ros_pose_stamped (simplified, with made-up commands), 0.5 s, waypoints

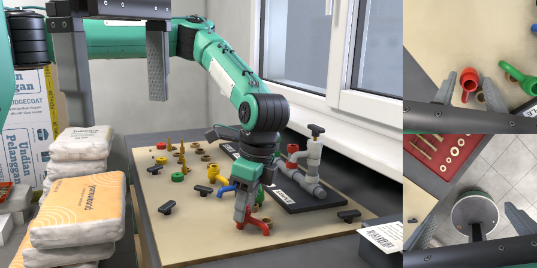R 558 -38 344, 0 0 -100, 0 -100 0, 110. L 574 300 57, -16 1 -99, 7 100 0, 43. Base. Camera 760 -305 403, -40 87 -28, 91 41 -2
right_pose: {position: {x: 0.5577, y: -0.0385, z: 0.3436}, orientation: {x: 1.000, y: 0.000, z: -0.001, w: 0.001}}
right_gripper: {position: 0.1100}
left_pose: {position: {x: 0.5742, y: 0.2998, z: 0.0568}, orientation: {x: -0.037, y: -0.996, z: -0.002, w: 0.082}}
left_gripper: {position: 0.0435}
base: {forward: 0.0000, left: 0.0000, turn_left: 0.000}

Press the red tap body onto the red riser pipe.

right_pose: {position: {x: 0.5575, y: -0.0386, z: 0.3439}, orientation: {x: 1.000, y: 0.000, z: -0.002, w: 0.001}}
left_pose: {position: {x: 0.5719, y: 0.2992, z: 0.0468}, orientation: {x: -0.037, y: -0.996, z: -0.003, w: 0.079}}
left_gripper: {position: 0.0000}
